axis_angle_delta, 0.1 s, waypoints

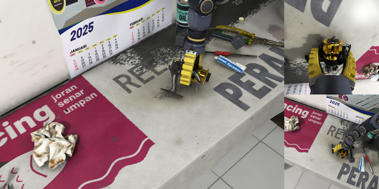R 479 125 37, 19 18 -96, 72 64 26, 57. Camera 785 619 564, -23 -66 -72, -92 39 -6

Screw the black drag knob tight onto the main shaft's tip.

position: 0.0 0.5 0.2; rotation: 0.00 0.00 1.00 7.0; gripper: 4.7
